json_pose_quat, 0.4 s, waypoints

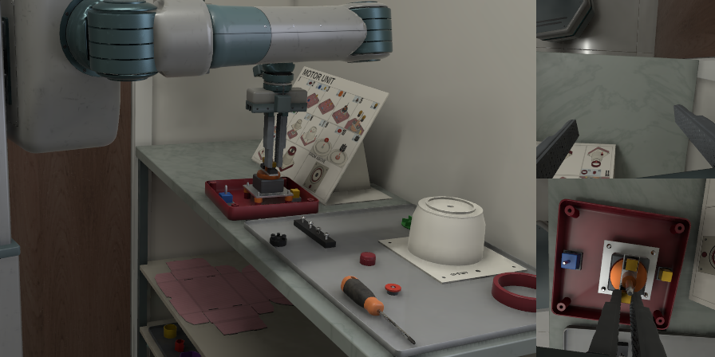R 567 27 111, 0 0 -100, 96 -26 0, 13. L 594 446 267, 0 0 -100, 0 100 0, 128. Base. Camera -429 -1273 554, 58 76 -28, 81 -59 5
{"right": {"position": [0.567, 0.027, 0.111], "rotation": [0.002, 0.794, 0.607, 0.002], "gripper": 0.013}, "left": {"position": [0.594, 0.446, 0.267], "rotation": [0.001, 0.000, -1.000, 0.001], "gripper": 0.128}, "base": [0.000, 0.000, 0.000]}

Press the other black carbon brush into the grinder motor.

{"right": {"position": [0.567, 0.026, 0.096], "rotation": [0.001, 0.795, 0.607, 0.000], "gripper": 0.000}, "left": {"position": [0.595, 0.446, 0.267]}}
